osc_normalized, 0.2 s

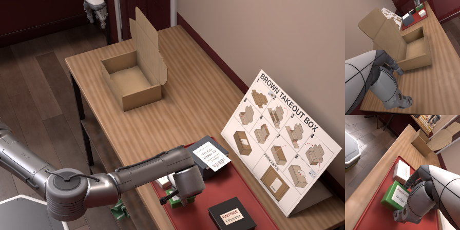R 605 -509 61, 14 -1 -99, 8 100 0, 33, tips 13 15 134, 16 82 135, 7 48 68, -11 46 60. L 645 399 167, 2 -5 -100, -42 90 -5, 38, tips 12 -13 134, 16 -88 136, 6 -47 80, -11 -44 71. Base. Camera 201 -1337 1333, 30 65 -70, 90 -43 -1

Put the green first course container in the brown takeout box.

[0.003, 0.060, 0.321, 0.000, 0.000, 0.000, 0.64, 0.000, 0.000, 0.000, 0.000, 0.000, 0.000, 0.000, 0.000, 0.000, 0.000, 0.000, 0.000, 0.000, 0.000, 0.000, 0.000, 0.000, 0.000, 0.26, 0.000, 0.000, 0.000, 0.000, 0.000, 0.000, 0.000, 0.000, 0.000, 0.000, 0.000, 0.000, 0.000, 0.000, 0.000]
